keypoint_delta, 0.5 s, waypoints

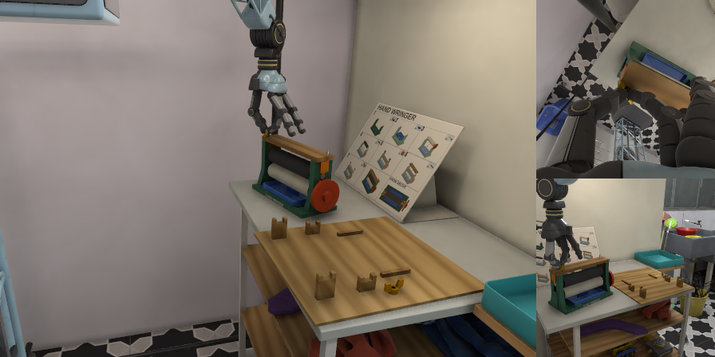R 4 267 1261, 2 100 -2, 82 -3 -57, 0, tips 0 -9 173, 30 110 169, 0 14 175, -30 111 168. Camera 471, 1 33 94, 100 -3 0

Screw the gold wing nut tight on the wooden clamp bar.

R504500503507501513484500480t500497502i500498501m500506502r500497502
